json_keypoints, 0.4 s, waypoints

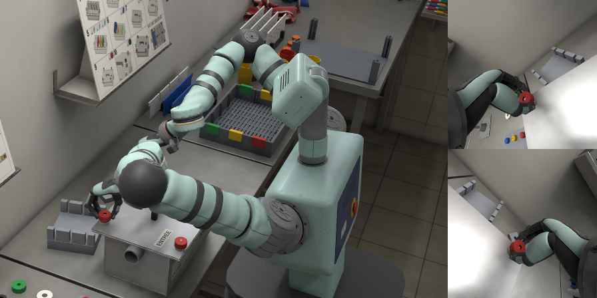R 481 -53 164, -1 1 -100, 100 -3 -1, 21, tips 13 20 104, 20 54 105, 5 54 106. L 480 175 164, 0 1 -100, -97 -23 0, 20, tips 14 -21 104, 20 -53 105, 5 -55 105. Base. Camera -193 1438 1256, 26 -81 -53, -93 -36 11
{"right": {"points": [481.4, -54.1, 283.9, 460.0, -52.5, 164.0, 501.1, -53.6, 163.7], "thumb": [13.1, 20.2, 104.3], "index": [19.9, 53.8, 105.3], "middle": [5.3, 54.1, 105.6]}, "left": {"points": [480.1, 173.8, 284.1, 460.2, 170.0, 164.1, 499.5, 179.4, 164.1], "thumb": [13.7, -21.1, 104.3], "index": [20.1, -53.2, 105.1], "middle": [5.0, -55.2, 105.0]}, "base": [0.0, 0.0, 0.000]}

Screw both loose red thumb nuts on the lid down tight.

{"right": {"points": [478.5, -52.7, 283.4, 463.2, -38.2, 163.5, 494.3, -66.4, 163.4], "thumb": [13.1, 18.9, 104.4], "index": [20.0, 54.8, 105.4], "middle": [5.3, 55.1, 105.6]}, "left": {"points": [477.6, 177.5, 284.3, 459.3, 186.3, 164.2, 496.6, 167.3, 164.4], "thumb": [13.3, -19.5, 104.3], "index": [20.0, -53.9, 104.4], "middle": [5.7, -56.6, 105.3]}, "base": [0.0, -0.7, 0.000]}
